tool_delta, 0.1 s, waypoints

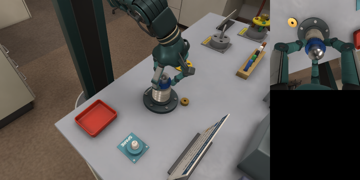R 83 417 414, -8 100 1, -99 -8 12, 48, tips 0 -31 152, 28 16 152, -29 17 152. Base. Camera 516, -2 74 67, 100 2 0

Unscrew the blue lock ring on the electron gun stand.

R501501499500504444486t500516494i480489491m521488491 B500500500
